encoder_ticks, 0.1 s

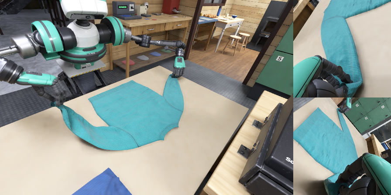R joints 55 83 -21 102 125 -79 -68, 489 -334 960, 24 11 -96, 14 98 14, 0, tips 10 49 120, 20 55 126, 3 59 127, -12 49 122, -28 51 110. L joints 24 70 3 90 99 -77 -50, 511 436 816, 1 -1 -100, -66 75 -2, 0, tips 18 -49 121, 30 -55 126, 4 -53 125, -12 -49 122, -27 -51 109. Torso joints 141. Base. Camera 999 -430 1331, -51 61 -61, 71 69 9
2677,2995,1807,3204,3468,1145,1278,0,10,49,120,20,55,126,3,59,127,-12,49,122,-28,51,110,2323,2842,2084,3075,3169,1171,1479,0,18,-49,121,30,-55,126,4,-53,125,-12,-49,122,-27,-51,109,141,0,0,2048

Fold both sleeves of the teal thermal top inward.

2717,2962,1803,3252,3442,1134,1285,0,19,73,107,19,36,117,5,45,120,-12,48,122,-28,51,110,2322,2838,2077,3071,3165,1174,1474,0,20,-72,107,20,-37,117,5,-46,121,-12,-50,122,-27,-52,109,143,0,0,2048
